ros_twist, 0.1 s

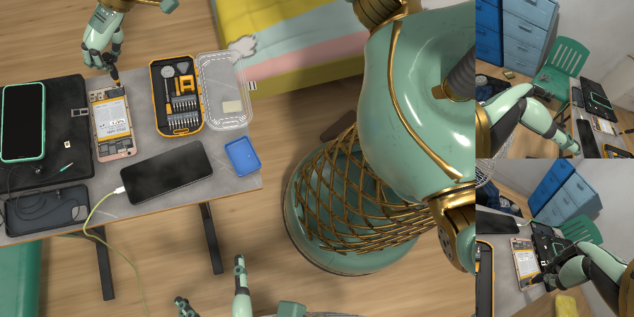R 525 -251 114, 9 4 -100, 82 57 9, 5, tips 13 30 104, 20 47 105, 5 48 105. L 426 165 212, 19 -87 -45, -88 -35 32, 81, tips 13 10 103, 18 -89 104, 3 -89 105. Camera 398 200 853, -7 -29 -95, -97 22 0

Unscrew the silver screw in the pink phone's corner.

right_twist: {linear: {x: 0.001, y: 0.001, z: 0.021}, angular: {x: 0.00, y: 0.00, z: 0.00}}
right_gripper: {position: 0.000}
right_thumb: {thumb_x: 0.000, thumb_y: 0.000, thumb_z: 0.000}
right_index: {index_x: 0.000, index_y: 0.000, index_z: 0.000}
right_middle: {middle_x: 0.000, middle_y: 0.000, middle_z: 0.000}
left_twist: {linear: {x: 0.000, y: 0.000, z: 0.000}, angular: {x: 0.00, y: 0.00, z: 0.00}}
left_gripper: {position: 0.081}
left_thumb: {thumb_x: 0.000, thumb_y: 0.000, thumb_z: 0.000}
left_index: {index_x: 0.000, index_y: 0.000, index_z: 0.000}
left_middle: {middle_x: 0.000, middle_y: 0.000, middle_z: 0.000}
